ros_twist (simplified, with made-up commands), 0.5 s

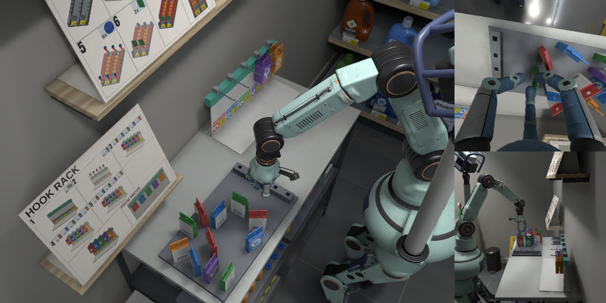R 382 266 1030, -1 0 -100, 43 90 0, 19, tips 0 -17 146, 15 9 146, -15 9 146. Base. Camera 96 977 2184, 31 -53 -79, -87 -50 0

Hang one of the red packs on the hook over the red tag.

twist: {linear: {x: 0.000, y: 0.000, z: 0.000}, angular: {x: 0.00, y: 0.00, z: 0.00}}
gripper: {position: 0.019}
thumb: {thumb_x: 0.000, thumb_y: 0.000, thumb_z: 0.000}
index: {index_x: 0.000, index_y: 0.000, index_z: 0.000}
middle: {middle_x: 0.000, middle_y: 0.000, middle_z: 0.000}
cmd_vel: {linear: {x: 0.011, y: 0.098}, angular: {z: 0.004}}
